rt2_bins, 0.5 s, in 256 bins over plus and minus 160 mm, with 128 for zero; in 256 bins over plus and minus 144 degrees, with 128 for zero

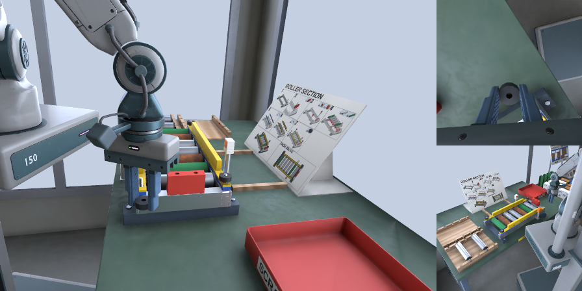R 448 -151 105, 1 1 -100, -99 16 0, 27. Base. Camera 601 -544 367, -7 94 -34, 99 11 9

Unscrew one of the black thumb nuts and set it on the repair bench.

0 131 121 74 128 129 87 206 128 128 128
